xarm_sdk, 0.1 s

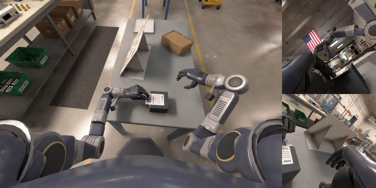R 449 -236 968, 25 23 -94, 70 63 34, 45, tips 15 17 124, 21 76 125, 4 77 125, -12 77 122, -27 79 109. L 395 -34 881, -5 -85 -53, 3 53 -85, 0, tips 15 -39 123, 25 -52 126, 6 -53 125, -10 -40 64, -21 -39 57. Base. Head 0 60. Camera 99 -1 1454, 49 0 -87, 0 -100 0
right.set_servo_cartesian([449.0, -236.1, 967.6, 160.1, -0.1, 131.9])
right.set_gripper_position(395)
right.move_thumb(15.3, 17.0, 124.1)
right.move_index(21.2, 76.4, 125.3)
right.move_middle(4.1, 76.8, 125.1)
right.move_ring(-12.4, 77.4, 121.6)
right.move_little(-27.3, 79.2, 109.1)
left.set_servo_cartesian([394.8, -34.0, 881.2, -121.7, -0.3, 176.6])
left.set_gripper_position(0)
left.move_thumb(15.3, -38.6, 123.4)
left.move_index(24.5, -51.7, 126.0)
left.move_middle(6.3, -53.3, 125.3)
left.move_ring(-9.7, -40.0, 63.7)
left.move_little(-21.1, -39.3, 57.3)
base.move(0.0, 0.0, 0.0)
head.move(0.1, 60.3)

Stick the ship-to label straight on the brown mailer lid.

right.set_servo_cartesian([449.2, -235.9, 967.5, 160.1, -0.1, 131.9])
right.set_gripper_position(396)
right.move_thumb(15.4, 16.9, 124.1)
right.move_index(21.3, 76.5, 125.3)
right.move_ring(-12.4, 77.2, 121.5)
right.move_little(-28.0, 79.0, 109.5)
left.set_servo_cartesian([394.8, -34.8, 885.2, -122.1, -0.3, 176.6])
left.move_thumb(17.2, -56.5, 116.3)
left.move_index(21.1, -40.4, 121.6)
left.move_middle(5.4, -43.1, 119.8)
left.move_ring(-9.7, -40.0, 60.8)
left.move_little(-20.5, -40.3, 55.5)
base.move(0.0, -0.1, 0.0)
